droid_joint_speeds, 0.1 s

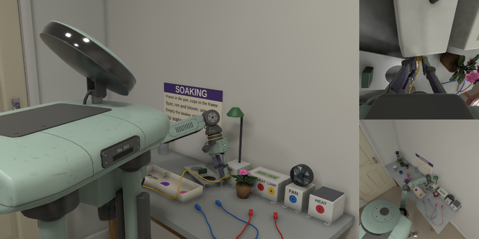R joints -33 95 75 78 71 95 151, 784 -139 54, -11 -33 -94, -33 -88 34, 13. Torso joints 611. Base. Camera -498 -547 603, 88 42 -23, 44 -90 0

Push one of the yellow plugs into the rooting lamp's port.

[0.01, 0.00, 0.00, -0.01, 0.00, 0.00, 0.00, 0.77, 0.000, -0.003, 0.001, 0.00]
